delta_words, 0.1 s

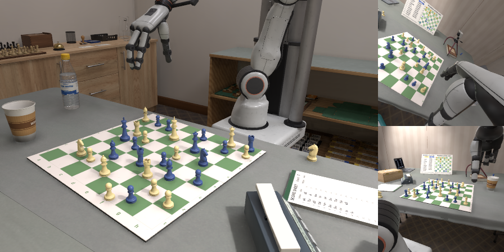R -126 205 1105, 0 100 0, -64 0 -77, 136, tips 21 -16 175, 34 149 177, 9 149 178, -14 57 93, -30 55 85. Base. Camera 415, 1 38 92, 100 -2 0

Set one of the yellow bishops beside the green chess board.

R right 0 tipaway 0t500500500i500500500m500500500r500500500l501500500 B537500500
